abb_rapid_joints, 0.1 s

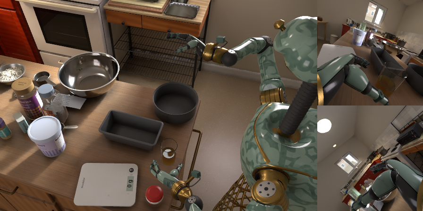R joints 146 67 65 132 33 67 -2, 455 -207 412, 85 52 9, 52 -85 -2, 81, tips 13 -10 103, 18 89 104, 3 90 105. L joints 61 70 87 132 -14 25 -22, 385 73 86, 16 -89 -42, -99 -17 0, 81, tips 13 10 103, 18 -89 104, 3 -89 105. Torso joints 725. Camera 265 560 947, 20 -65 -74, -95 -30 0
T_ROB_R: MoveAbsJ [146.2,67.4,65.1,132.0,32.8,67.5,-2.5], vmax, fine, tool0;
T_ROB_R: g_MoveTo 80.6;
T_ROB_R: Set_thumb [12.6,-10.3,103.3];
T_ROB_R: Set_index [17.8,89.0,104.3];
T_ROB_R: Set_middle [3.4,89.6,105.3];
T_ROB_L: MoveAbsJ [61.1,70.3,87.4,131.9,-13.7,24.6,-22.4], vmax, fine, tool0;
T_ROB_L: g_MoveTo 80.6;
T_ROB_L: Set_thumb [12.7,10.3,103.3];
T_ROB_L: Set_index [17.8,-89.0,104.3];
T_ROB_L: Set_middle [3.4,-89.5,105.3];
Set_torso [725.4];

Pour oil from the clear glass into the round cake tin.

T_ROB_R: MoveAbsJ [146.1,67.4,65.1,132.0,32.7,67.5,-2.4], vmax, fine, tool0;
T_ROB_L: MoveAbsJ [60.8,69.0,87.3,131.0,-14.1,24.7,-22.3], vmax, fine, tool0;
T_ROB_L: Set_thumb [12.7,5.8,104.3];
T_ROB_L: Set_index [17.8,-85.0,105.3];
T_ROB_L: Set_middle [3.4,-87.5,105.3];
